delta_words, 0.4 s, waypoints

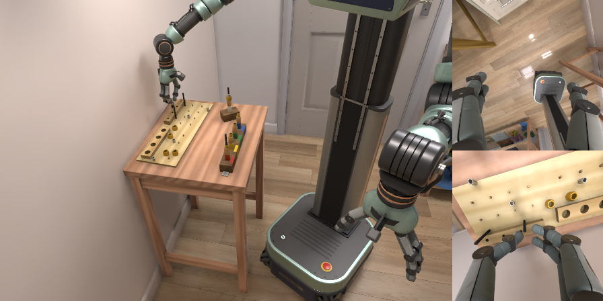R -273 738 1222, -1 100 -5, -48 -5 -88, 13, tips 0 -16 145, 12 15 147, -12 14 147. L 256 581 375, 0 100 0, -72 0 69, 126, tips 0 75 145, 12 -74 147, -12 -74 147. Base. Camera 850, -4 65 76, 100 6 0

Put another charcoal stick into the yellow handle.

R left 6 down 10 away 9 tipaway 1 cw 1 tipleft 1 open 1t500500500i500500500m500500500 L right 0 tipaway 0 B500500500
